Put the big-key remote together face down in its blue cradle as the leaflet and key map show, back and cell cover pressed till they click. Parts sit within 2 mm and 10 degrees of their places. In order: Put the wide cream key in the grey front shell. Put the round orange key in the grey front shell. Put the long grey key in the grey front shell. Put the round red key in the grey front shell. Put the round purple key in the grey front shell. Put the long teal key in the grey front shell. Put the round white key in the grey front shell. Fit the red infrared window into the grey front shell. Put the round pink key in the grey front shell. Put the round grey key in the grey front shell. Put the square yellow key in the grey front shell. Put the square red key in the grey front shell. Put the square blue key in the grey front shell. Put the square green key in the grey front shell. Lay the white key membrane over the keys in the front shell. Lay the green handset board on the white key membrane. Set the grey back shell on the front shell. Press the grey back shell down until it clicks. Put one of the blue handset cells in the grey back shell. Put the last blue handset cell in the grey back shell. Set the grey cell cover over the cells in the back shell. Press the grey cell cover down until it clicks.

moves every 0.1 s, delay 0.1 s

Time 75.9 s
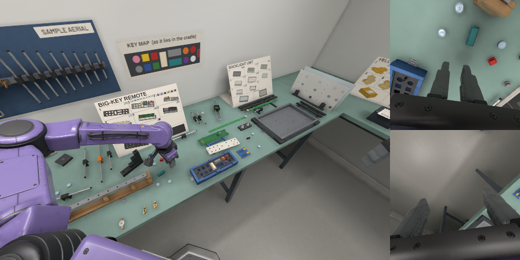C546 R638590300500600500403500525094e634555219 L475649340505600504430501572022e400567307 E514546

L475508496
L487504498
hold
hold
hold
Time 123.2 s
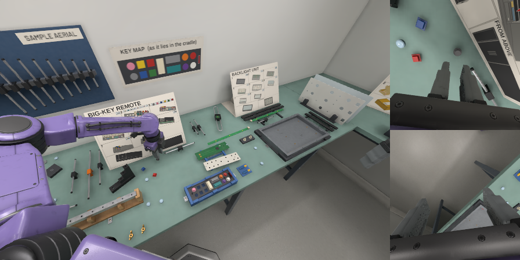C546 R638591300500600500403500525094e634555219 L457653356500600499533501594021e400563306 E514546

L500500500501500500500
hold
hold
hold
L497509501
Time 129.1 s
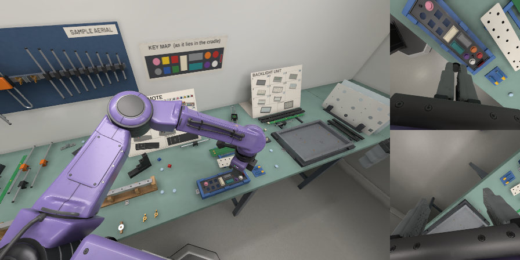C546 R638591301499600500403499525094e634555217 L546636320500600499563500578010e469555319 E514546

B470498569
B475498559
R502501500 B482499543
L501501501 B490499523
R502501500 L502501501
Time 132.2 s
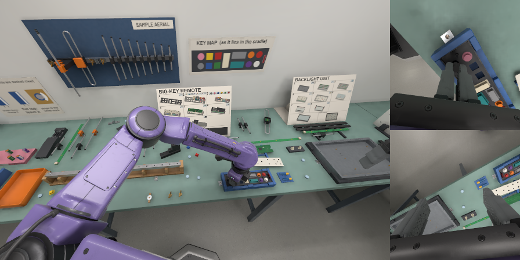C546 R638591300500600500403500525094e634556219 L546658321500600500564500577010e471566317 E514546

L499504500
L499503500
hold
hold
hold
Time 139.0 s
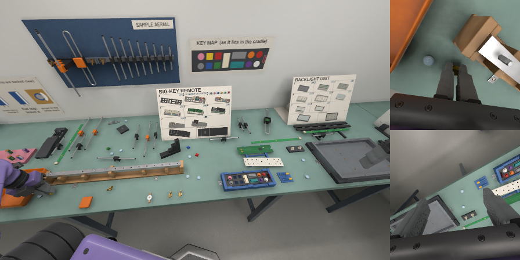C546 R638591300500600500403500525094e634556219 L341665314512599507584486552011e384614243 E514546

L500500500500500500497
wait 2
L500492499
L499482497
L496468489e496491490
L496460481e496489485
L509458484500499500500
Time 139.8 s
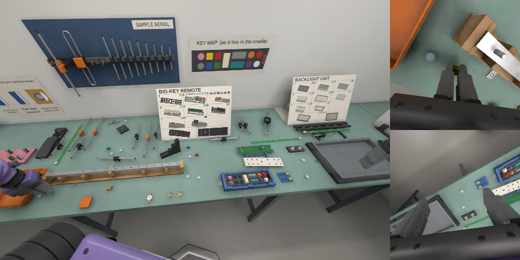C546 R638591300500600500403500525094e634556219 L341660313512599507584486552011e383613241 E514546

L526459492500497500500
L546458502499496500500
L559457505499494500500e496481477
L571466507499493500500e498483479
L578479508499491500500e499486483
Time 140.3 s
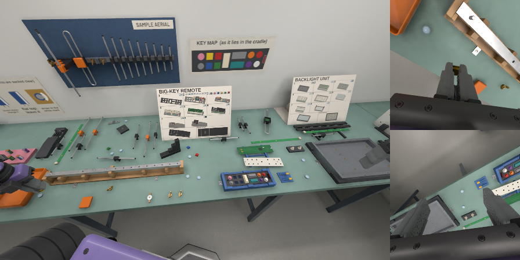C546 R638591300500600500403500525094e634556219 L352642310511599508582486556011e382606232 E514546

L582491508499490500500e500489487
L583498509499489500500e498490493
L584501508499488500500e495488500
L584502509499487500500e491486508
L585501508498486500500e487484519
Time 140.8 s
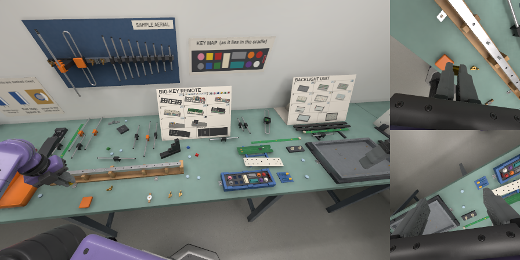C546 R638591300500600500403500525094e634556219 L381637313508599508575488566011e381602227 E514546

L584501508499486500500
L584501508499485500500
L584502508499485500500
L584501508498485500500
L584501508498485500500
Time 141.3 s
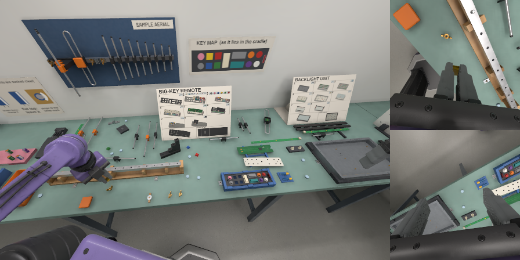C546 R638591300500600500403500525094e634555219 L415637316505600508560491579011e375593240 E514546

L584501508498485500500
L584501508498484500500
L584501508498484499500
L584501508499484499500
L585501508499484499500
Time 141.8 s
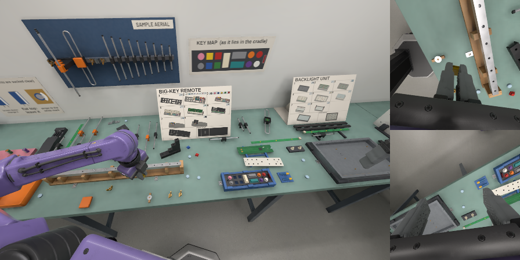C546 R638591300500600500403500525094e634555219 L450638319502600506542494591011e378573279 E514546

L585501508499485499500
L585501508498485499500e583470565
L584503508498486499500e584479552
L585505508498486499500e585489542
L584509507499487499500e586497533
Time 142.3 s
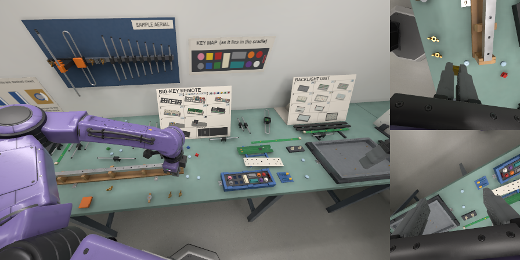C546 R638591300500600500403500525094e634556219 L488638323500600503519497598011e409557311 E514546

L584513507499487499500e585503524
L583516507499488499500e583509516
L582521508499489499500e581517509
L580523508499490498500e579522502
L574525508500492498500e573525496
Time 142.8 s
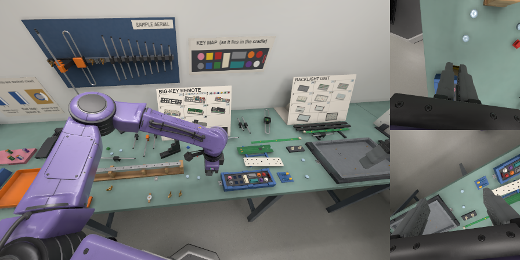C546 R638591300500600500403500525094e634556219 L522644326499600500501500600011e444558321 E514546

L566523507500493498500e564528492
L553519506501495499500
L540514504501496499500
L524508503501498499500
L512504502
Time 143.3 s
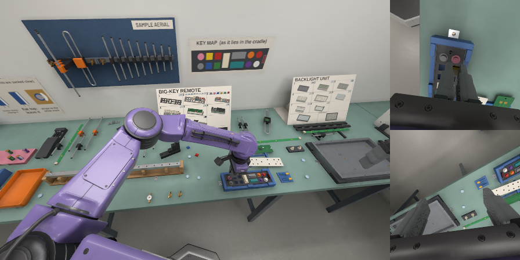C546 R638592300500600500403500525094e634556219 L548653328499600499492501600011e470569318 E514546

hold
hold
hold
hold
L500504501
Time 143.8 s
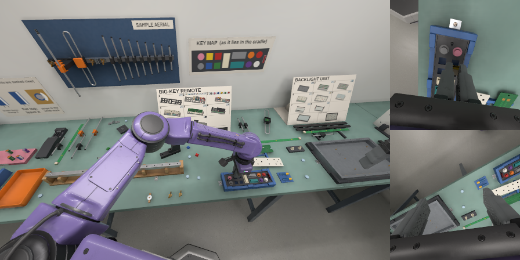C546 R638592300500600500403500525094e634556219 L551654328500600500491500600011e473570317 E514546

L500509501
L499512501
L499512500
L499509500
L500507500
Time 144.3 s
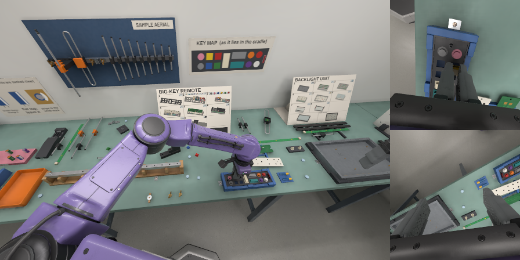C546 R638592300500600500403500525094e634556219 L551658329500600500491500600011e473572317 E514546

L500506500
L500506500
hold
hold
hold
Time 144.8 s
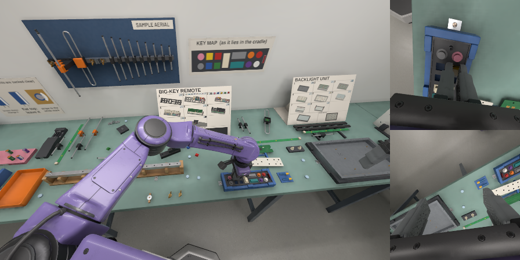C546 R638592300500600500403500525094e634556219 L551660329500600500491500600011e474573316 E514546

L500500500
hold
hold
L500500500500500499504
hold
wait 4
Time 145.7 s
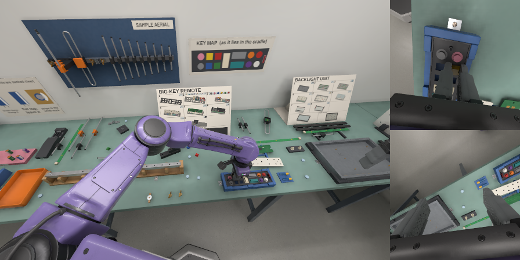C546 R638592300500600500403500525094e634556219 L551660329501600500491500600015e474573317 E514546

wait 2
L499494500
L499487500e498494501
L500478500e497489501
L498474501e494488502
L488476509500503500500e485487505
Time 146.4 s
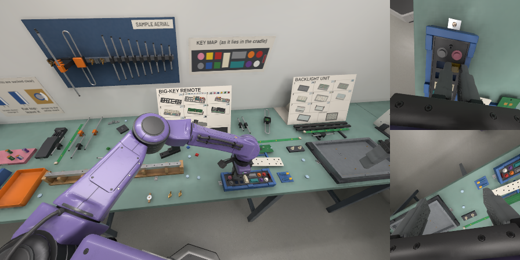C546 R638591300500600500403500525094e634555219 L551656329501600500491500600015e473571317 E514546

L475483519500506500507e475493509
L462487530500512500500e464495511
L453489538500516501500e458499511
L449491541500519501500
L448494542500521501500
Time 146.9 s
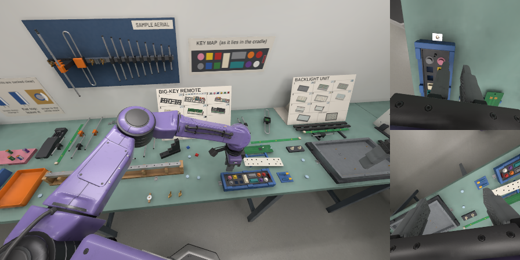C546 R638591300499600500403500525094e634556219 L540649337501600500502500600022e462568320 E514546

L448502541500522500500
L449509541500521500500e463513504
L452514538500518500500e467515502
L457514535500515501500e473514500
L466511527500511501500e480510499
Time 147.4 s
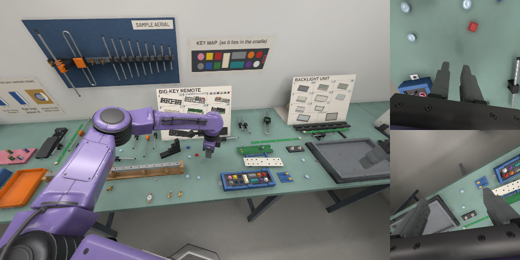C546 R638591300500600500403500525094e634556219 L519650355501600500531500595022e445571323 E514546

L474508521501507501500e485508499
L485505512501504500500
hold
hold
hold
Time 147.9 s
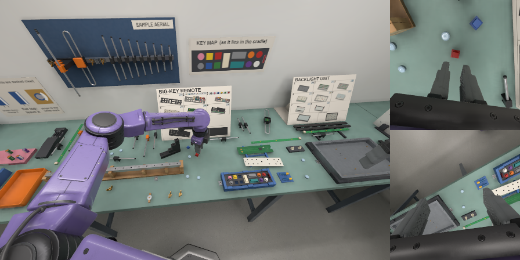C546 R638591300500600500403500525094e634556219 L509653363500600500542500591022e439574323 E514546

hold
L496509501
L493518502499499500500
L491527503
L493529502
L496524502
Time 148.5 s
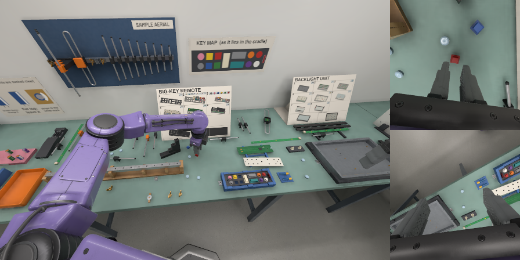C546 R638591300500600500403500525094e634556219 L507658364500600500541500591022e439576323 E514546

L498517500
L499508500
hold
L500501500
hold
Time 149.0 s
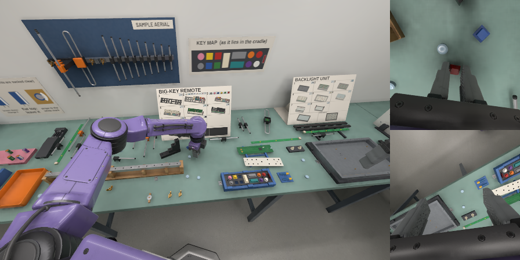C546 R638591300500600500403500525094e634556219 L506665364500600499541500591022e440579322 E514546

hold
hold
L500500500500500500487
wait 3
L500500500500500500497
hold
hold
L500491500
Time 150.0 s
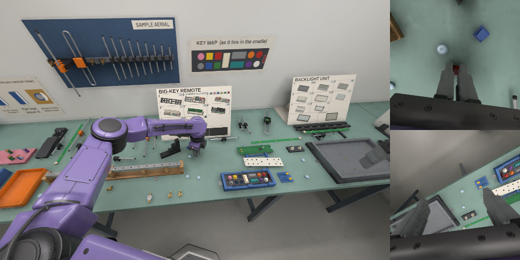C546 R638591300500600500403500525094e634556219 L506665364500600499541500591011e440580322 E514546

L500481500e495493500
L500468500e492487500
L502462498
L514465490500497500500
L529472480500494500500
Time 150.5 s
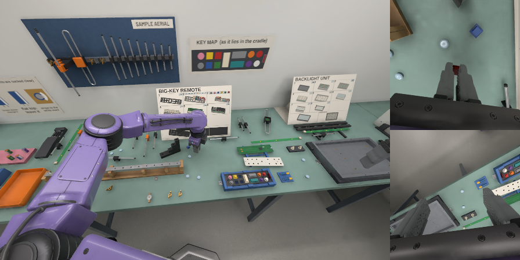C546 R638591300500600500403500525094e634555219 L507654364501600500541500591011e438575322 E514546

L545478469500489501500e528485501
L555478462500485501500e537484500
L561481458500481500500e543485498
L563488457500479500500e548488495
L563501457500478500500e553496492
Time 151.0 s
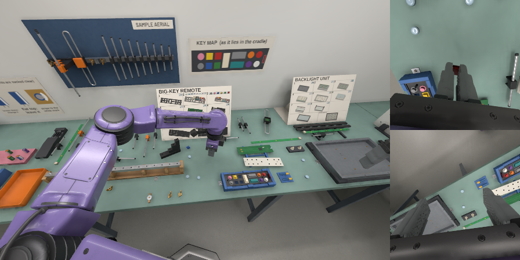C546 R638591300500600500403500525094e634555219 L526645350500600500523500597011e448568322 E514546

L562513458500479500500e556504489
L557520460500482500500
L551521465500485499500
L541518472500489499500
L531513479500493499500
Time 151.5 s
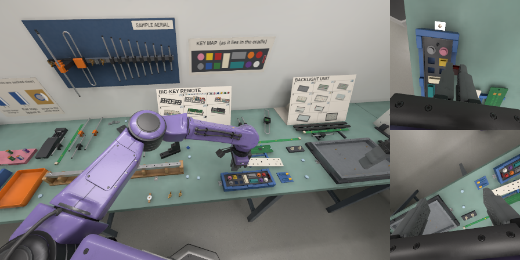C546 R638592300500600500403500525094e634556219 L550651333499600500496500600011e471569318 E514546

L518508487
hold
L502501498500499499500
hold
hold
